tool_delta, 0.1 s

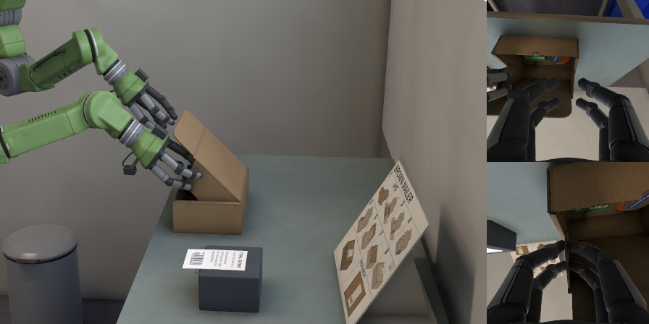R -105 612 1524, 80 59 -9, 15 -6 99, 0, tips 19 -9 145, 18 5 143, -18 7 144, -18 -7 143. L -184 547 1720, 69 72 -5, 6 1 100, 28, tips 19 23 146, 18 -21 146, -18 -21 146, -18 22 146. Base. Camera 1519, 0 35 94, 100 0 0

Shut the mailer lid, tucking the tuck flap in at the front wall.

R501500501500500500500t500511495i500485492m500486493r500516492 L477482474500517503501t500500500i500499500m500500500r500501499 B500500500
